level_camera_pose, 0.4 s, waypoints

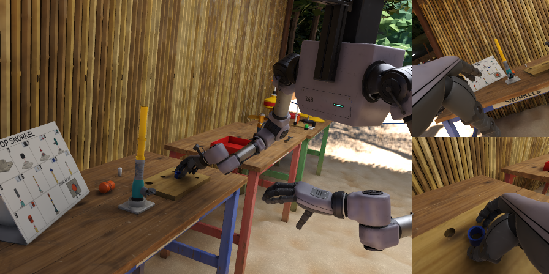R -57 547 1622, -64 76 -8, -17 -4 98, 50, tips 15 14 124, 23 79 126, 5 80 125, -11 40 66, -27 38 59. L 252 385 939, -50 75 44, 75 62 -21, 96, tips 15 12 123, 26 -105 124, 5 -106 125, -16 -106 122, -40 -102 103. Base. Camera 587, 2 22 97, 99 -11 0
R486637656436576492483496598050t500500500i500500500m500500500r500500500l500500500 L563596485450575544575562479096t500500500i500500500m500500500r500500500l500500500 B500500500

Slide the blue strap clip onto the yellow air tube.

R485637656436577490482498598045t500504500i500496500m500497500 L563596485451575544576562479096
